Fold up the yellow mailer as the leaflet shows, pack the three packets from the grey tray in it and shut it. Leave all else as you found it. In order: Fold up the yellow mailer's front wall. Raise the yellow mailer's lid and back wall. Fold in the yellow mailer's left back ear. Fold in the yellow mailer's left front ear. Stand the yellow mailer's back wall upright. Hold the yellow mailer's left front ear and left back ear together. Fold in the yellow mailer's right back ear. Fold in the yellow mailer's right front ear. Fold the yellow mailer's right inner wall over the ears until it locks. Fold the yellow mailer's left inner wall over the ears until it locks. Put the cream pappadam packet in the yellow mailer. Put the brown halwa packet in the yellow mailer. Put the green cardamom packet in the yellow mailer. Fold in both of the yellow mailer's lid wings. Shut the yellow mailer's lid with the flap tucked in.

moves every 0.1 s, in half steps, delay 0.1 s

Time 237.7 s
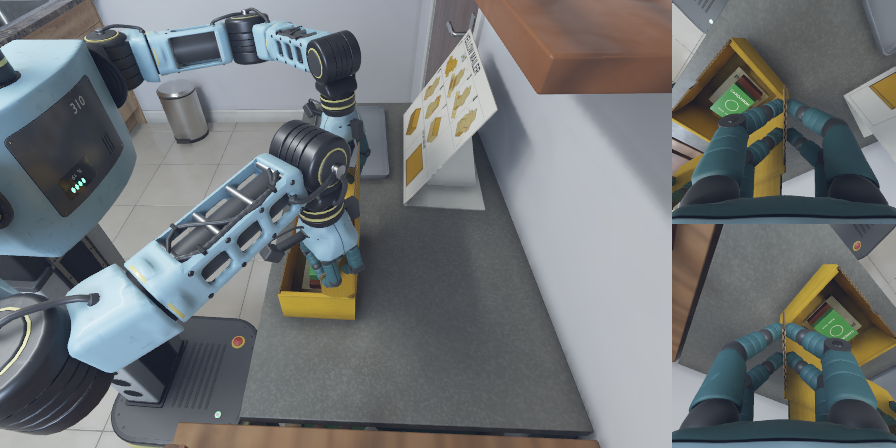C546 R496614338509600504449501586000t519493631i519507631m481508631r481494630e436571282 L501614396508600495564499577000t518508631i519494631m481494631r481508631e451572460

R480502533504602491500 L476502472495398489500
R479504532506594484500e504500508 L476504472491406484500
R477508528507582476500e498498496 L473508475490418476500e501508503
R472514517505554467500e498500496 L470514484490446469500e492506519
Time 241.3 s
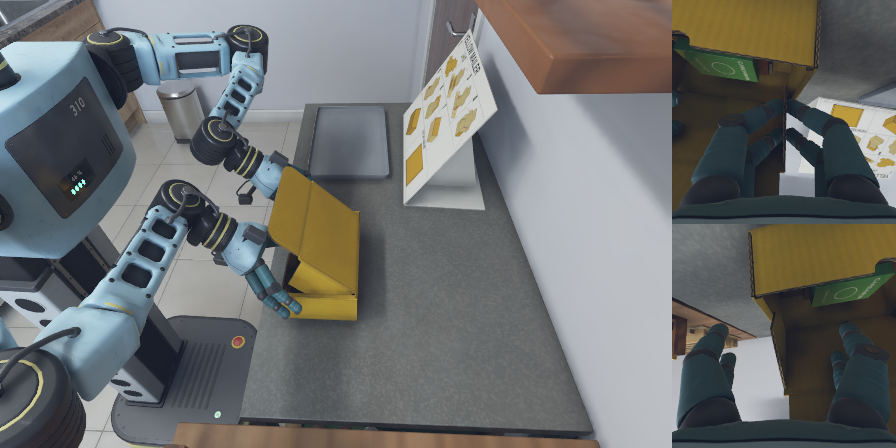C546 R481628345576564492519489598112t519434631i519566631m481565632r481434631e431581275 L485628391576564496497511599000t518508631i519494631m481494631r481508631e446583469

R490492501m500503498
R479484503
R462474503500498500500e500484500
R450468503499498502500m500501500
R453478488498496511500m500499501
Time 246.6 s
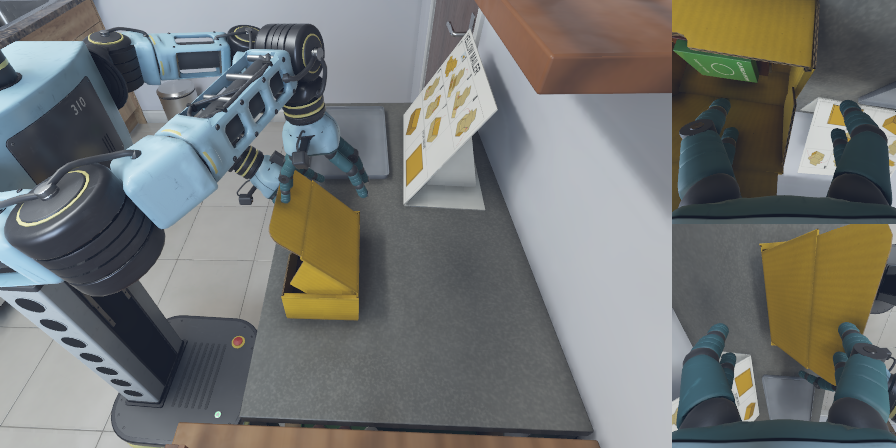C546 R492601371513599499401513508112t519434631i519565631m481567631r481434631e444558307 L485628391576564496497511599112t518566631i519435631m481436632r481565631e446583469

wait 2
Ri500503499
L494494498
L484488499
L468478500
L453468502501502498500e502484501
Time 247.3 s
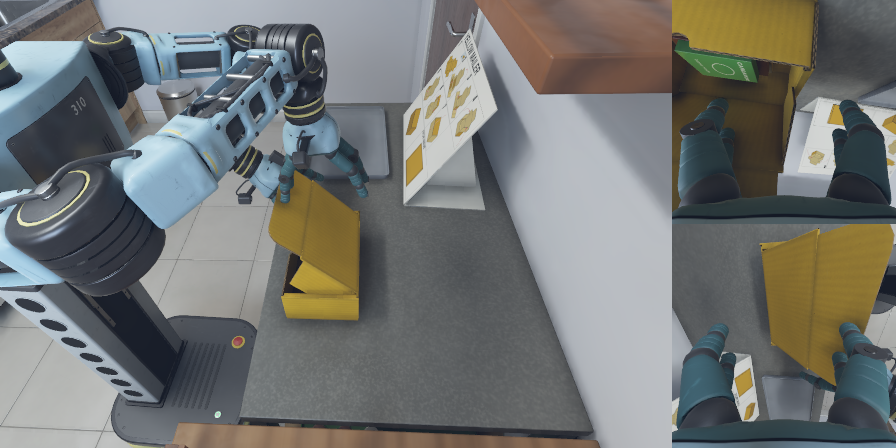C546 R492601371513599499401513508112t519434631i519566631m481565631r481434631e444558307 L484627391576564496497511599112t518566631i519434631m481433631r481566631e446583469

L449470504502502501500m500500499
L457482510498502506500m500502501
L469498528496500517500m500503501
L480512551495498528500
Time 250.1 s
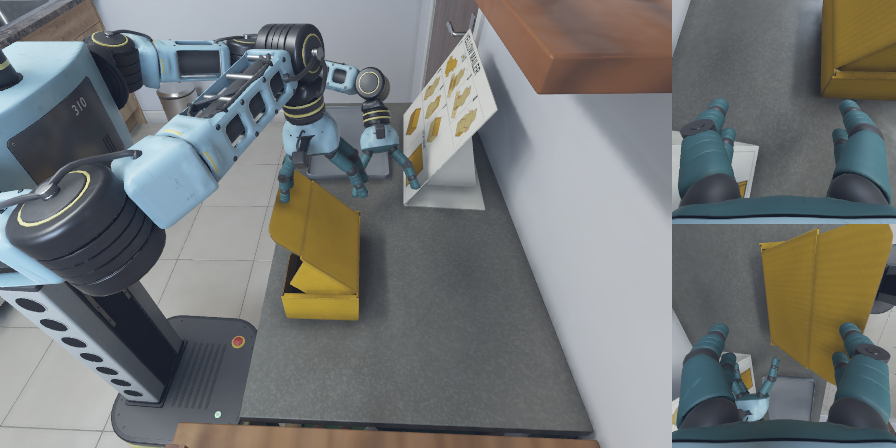C546 R492601371513599499401513508112t519434631i519566631m481565631r481434631e444558307 L523635409511575435401512497112t518566631i519434631m481434631r481566631e445588470

hold
hold
L516508477500498500500
Ri500501499 L536516454500494500500
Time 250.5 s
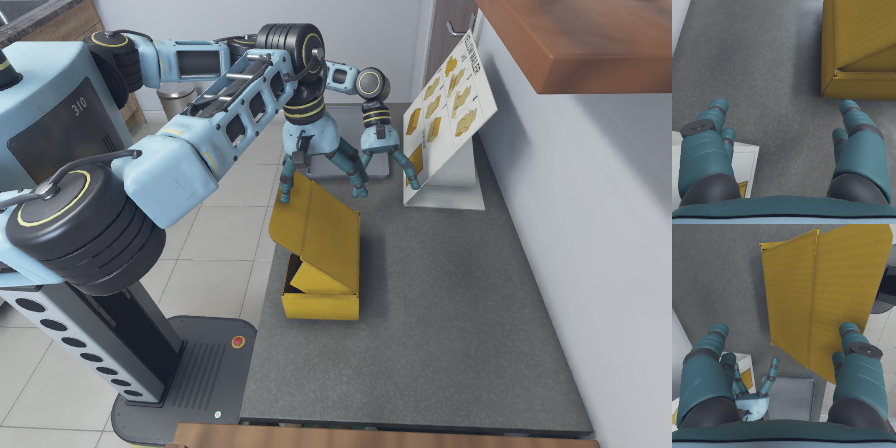C546 R492600371513599499401513508112t519434631i519566632m481565631r481434631e444558307 L523635409511575435401512497112t518566631i519434631m481434631r481566631e445588470

Ri500501499 L545524426
R498502496 L538524408501496498500
R491506496501496498500i500501499 L520524391
R481516497499492497500 L504520382
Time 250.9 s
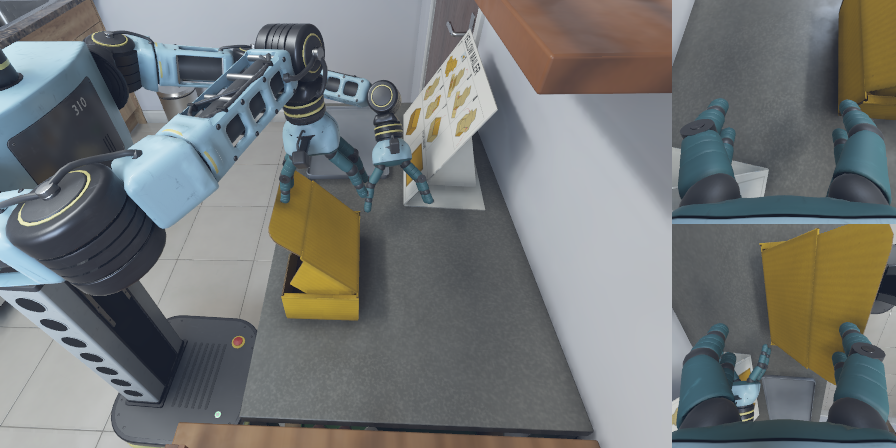C546 R492601371513599499401513508112t519434631i519566631m481565631r481434631e444558307 L530639398512575435401511495112t518566631i519434631m481434631r481566631e450589457

R462536499 L490512382e514500430
R448556499501496496500 L482504394
R442570500500500493500 L477498427
R444578501499500490500 L476498460
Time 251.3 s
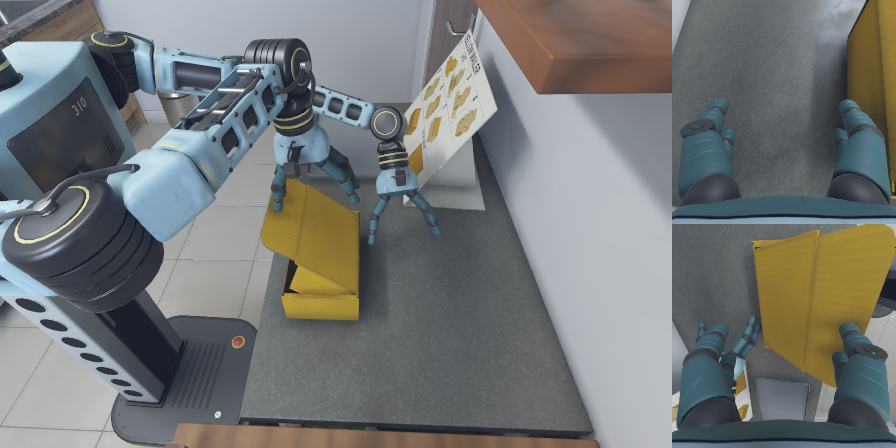C546 R487606371515599499401515504112t519434631i519566631m481565631r481434631e444560303 L530642378512575435401512495112t518566631i519434631m481434631r481566631e453590444

R451582501499500487500e498526477 L476498486
R457586503500500486500 L481498497
R468586500500500483500m500501500 L486498500
R478582500501500481500
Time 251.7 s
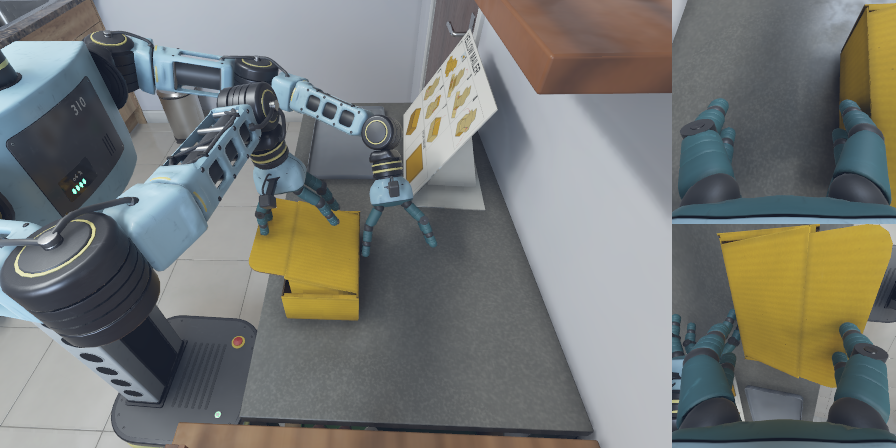C546 R479621371523597499403523505112t519434631i519566631m481565631r481434631e443565299 L527642373513575436401513495112t518566631i519434631m481434631r481566631e453590446

R491570499498500477500
R498556499500500476500
R506538499499498473500
R513528499500498471500
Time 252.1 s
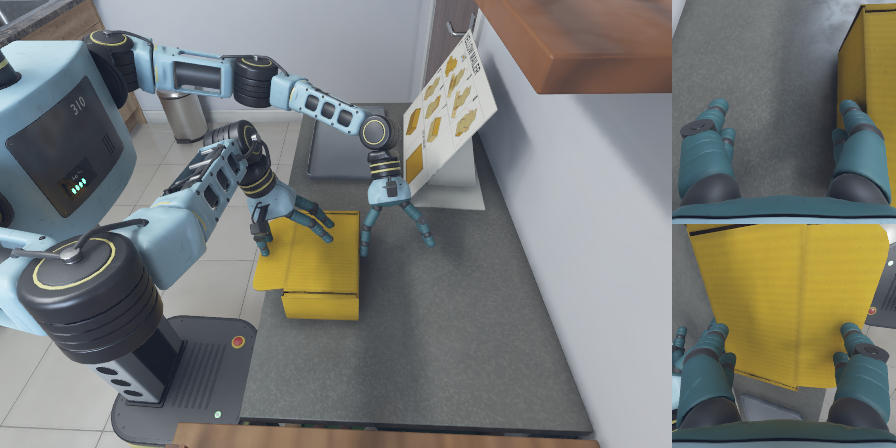C546 R477633371535594498407535505112t519434631i519567630m481567631r481434631e443570298 L526642373513575435401512495112t518566631i519434631m481434631r481566631e453590447

R518520498500500471500i500498501m500498501
R516514498500500476500
R506496499499500490500
R494478498499500504500m500497501
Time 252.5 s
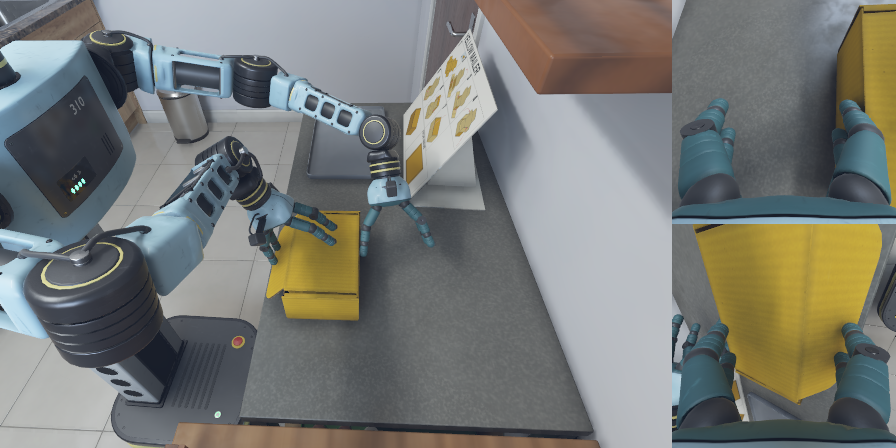C546 R479637371549587498413549504112t519434631i519568630m481568630r481434631e443572298 L526642373513575435401512495112t518566631i519434631m481434631r481566631e453590447

R490460501499502516500i500496502
R486440500500500522500m500496502
R486424500500500522500i500496502m500496502e496464495
R481418499501500520500m500499501e495460497
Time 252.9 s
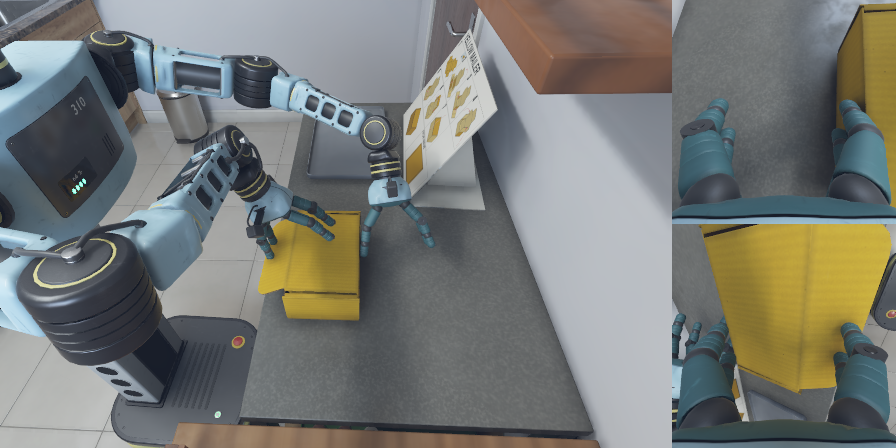C546 R478631371542591498409542504112t519434631i519566631m481566631r481434631e443569297 L526642373513575435401512495112t518566631i519434631m481434631r481566631e453590447

R466430501i500501500m500501500
R450452503499500509500m500501499
R450478503501500503500m500501499
R461496500500500500500
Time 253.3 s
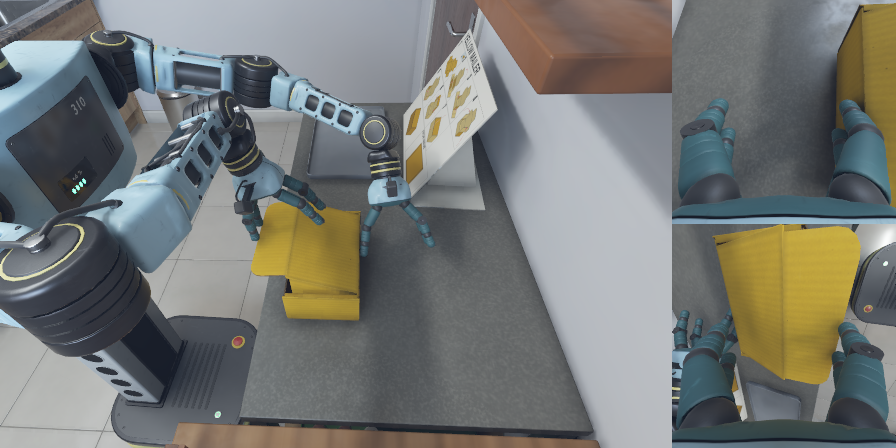C546 R472620371534594499406534504112t519434631i519566632m481565632r481434631e442563296 L526642373513575435401512495112t518566631i519434631m481434631r481566631e453590447

R478502500
R488502499
hold
hold
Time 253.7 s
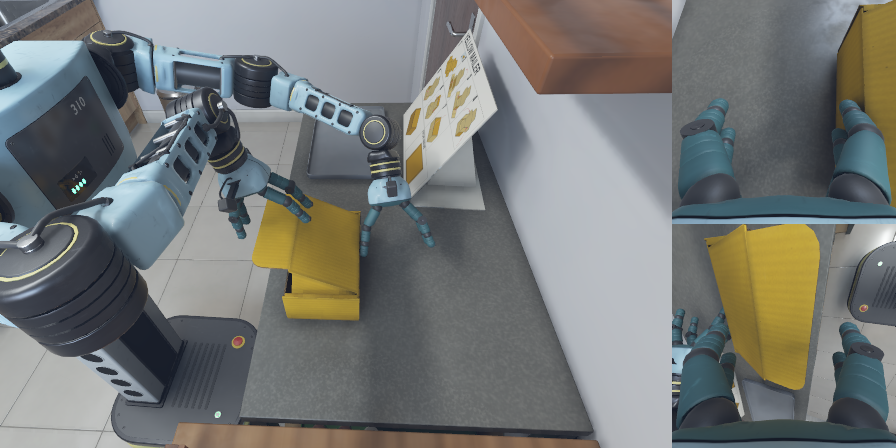C546 R468619371534594499406534504112t519434631i519566632m481566631r481434631e442563296 L526642373513575435401512495112t518566631i519434631m481434631r481566631e453590447

hold
hold
hold
L496498502
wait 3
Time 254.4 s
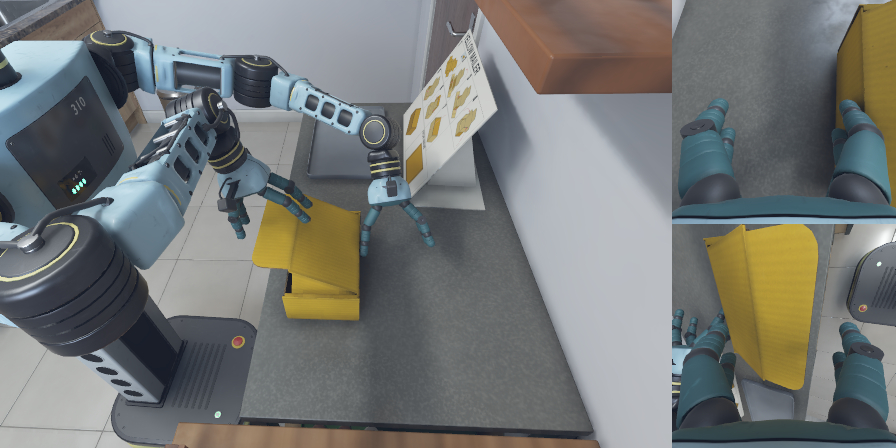C546 R468619371534594499406534504112t519434631i519566632m481566631r481434631e442563296 L526642373513575435401512495112t518566631i519434631m481434631r481566631e453590447

R508500498 L498498499
R521502497
R534502496 L498498496
R538502497
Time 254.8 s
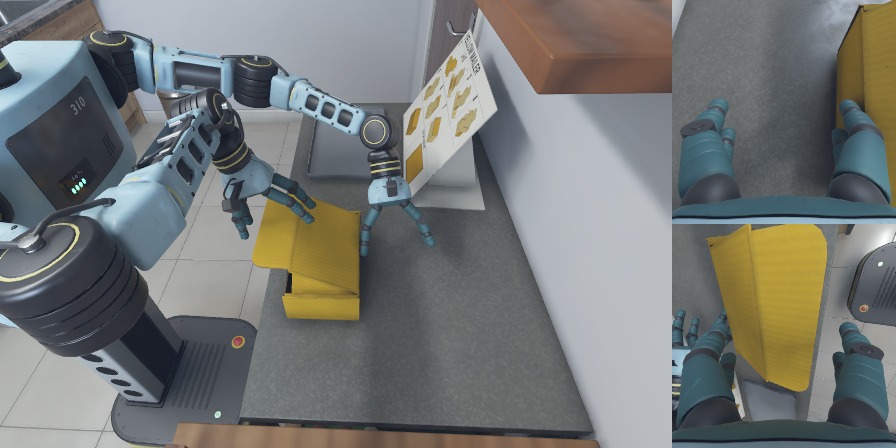C546 R470620371534594499406534504112t519434631i519566632m481566631r481434631e442563296 L526642373513575435401512495112t518566631i519434631m481434631r481566631e453590447

R536500497
R533500498 L497498501
R528500497
R526502498
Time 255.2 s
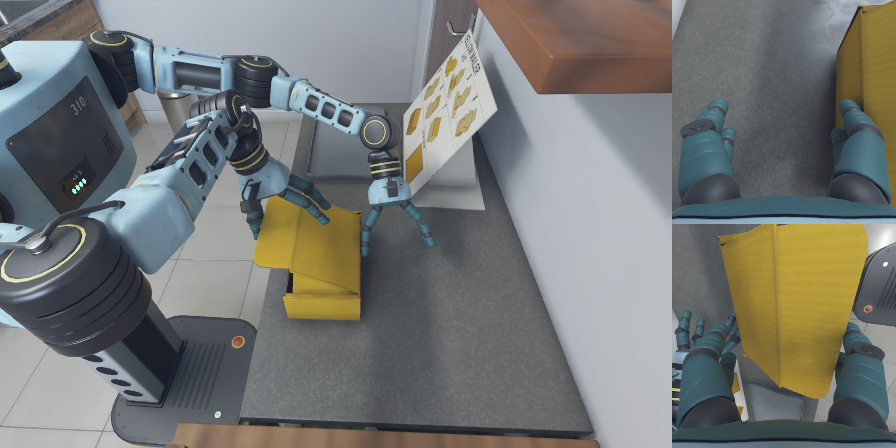C546 R476620371533594499406533504112t519434631i519568631m481567630r481434631e442564297 L526642373513575435401512495112t518565631i519434631m481434631r481565632e453590447

Rm500498501
Ri500496501 Lr500502499
Ri500494501m500496502 Lt501503499
Rm500495502 Lr500503498
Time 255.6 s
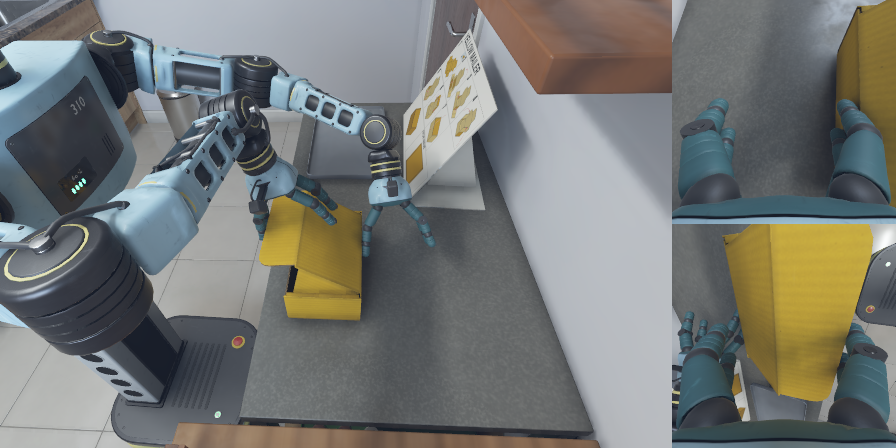C546 R479620370533594499406533504112t519434631i519570630m481569630r481434631e443564297 L526642373513575435401513494112t518564632i519434631m481434631r481564632e453590446

Ri500494502 Lt501504498
R503502499t500506500r500506500 Lr500504498
R506504502t500512500i500497501m500497501r500512500 Lt500505498
R511508502t500512500r500512500 Lr500504499
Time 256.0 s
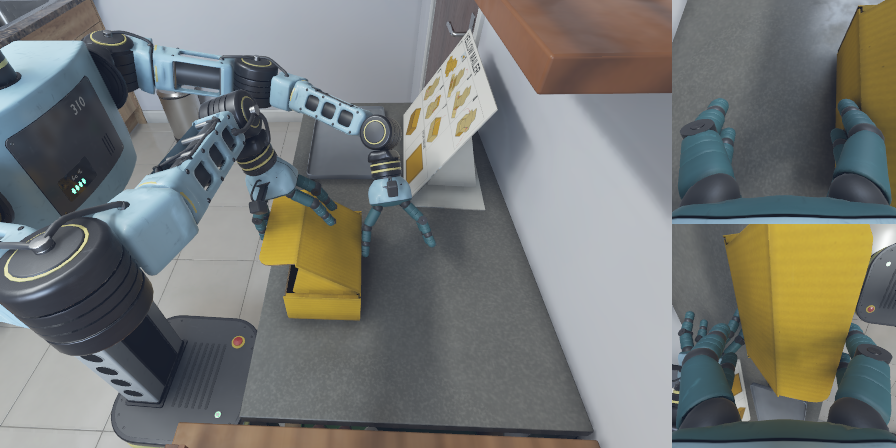C546 R479620371533594499406533504112t519438631i519568630m481568630r481437631e443564297 L526642373513575435401513495112t519564631i519434631m481434631r481565631e453590446

R513512502t500511499r500511499 Lr500504499
R514516500t500511500i500497502r500511500 Lt500505498r500504499
R516516501t500501500i500492503m500493503r500502500
R517516500t500505501i500480506m500481506r500510502
